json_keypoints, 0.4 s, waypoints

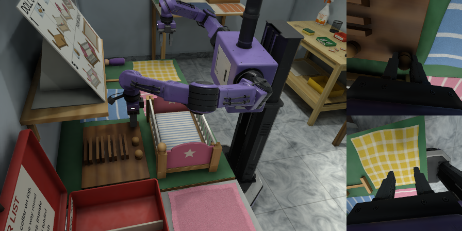R 350 -370 162, 0 0 -100, -100 -9 0, 43. L 538 144 33, 0 0 -100, 8 -100 0, 29. Base. Camera 511 1031 793, -13 -76 -63, -99 12 5
{"right": {"points": [349.9, -369.8, 281.7, 381.3, -367.2, 161.7, 318.1, -372.7, 161.8]}, "left": {"points": [538.6, 143.4, 153.2, 540.4, 119.5, 33.1, 536.6, 168.0, 33.3]}, "base": [0.0, 0.0, 0.000]}

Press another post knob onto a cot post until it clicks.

{"right": {"points": [349.7, -369.9, 281.8, 381.2, -367.3, 161.7, 318.0, -372.7, 161.8]}, "left": {"points": [518.2, 132.9, 264.6, 519.6, 113.9, 144.5, 516.5, 152.7, 144.7]}}
